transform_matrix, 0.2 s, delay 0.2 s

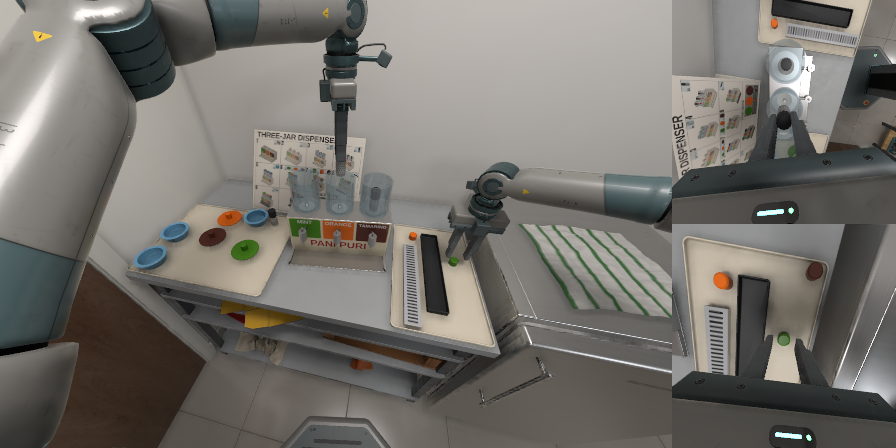R 599 -356 49, 0 0 -100, -16 -99 0, 41. L 679 10 331, 0 0 -100, -99 -11 0, 25. Base. Head 2 42. Camera 140 1 581, 74 3 -67, 4 -100 0
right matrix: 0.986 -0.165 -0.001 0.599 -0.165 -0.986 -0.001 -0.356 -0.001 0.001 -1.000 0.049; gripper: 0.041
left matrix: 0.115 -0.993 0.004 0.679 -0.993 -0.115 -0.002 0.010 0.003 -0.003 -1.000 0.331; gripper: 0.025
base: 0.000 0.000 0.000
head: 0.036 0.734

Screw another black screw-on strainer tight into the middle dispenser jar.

left matrix: 0.115 -0.993 0.004 0.677 -0.993 -0.115 -0.002 0.011 0.003 -0.004 -1.000 0.304; gripper: 0.019
